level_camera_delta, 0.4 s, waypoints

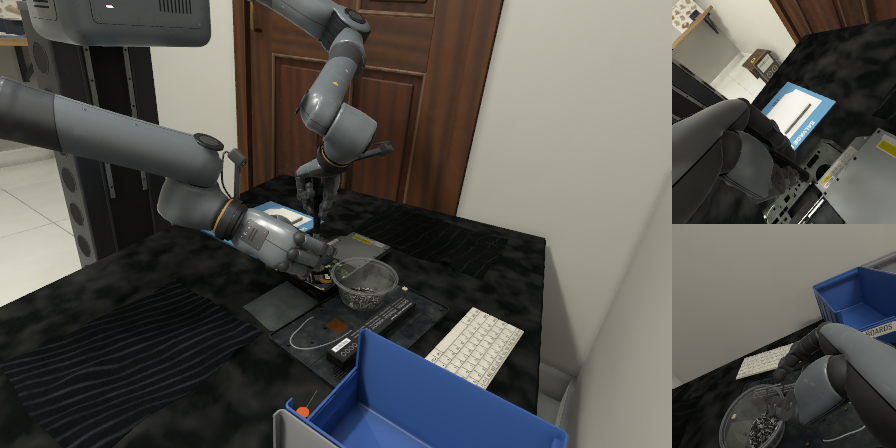R -1 326 570, 72 50 48, 56 -1 -83, 9, tips 17 29 123, 25 64 125, 6 44 75, -13 40 67. L -11 348 779, 0 100 2, 59 2 -80, 8, tips 17 -34 123, 25 -58 124, 6 -59 124, -14 -43 56. Base. Camera 960, 3 44 90, 100 -7 0

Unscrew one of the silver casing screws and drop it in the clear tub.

R500500500500500500499t500500500i500500500m500499500r500501500 L499499499500500500492t505464482i498523489m500518489r500500500 B500500500
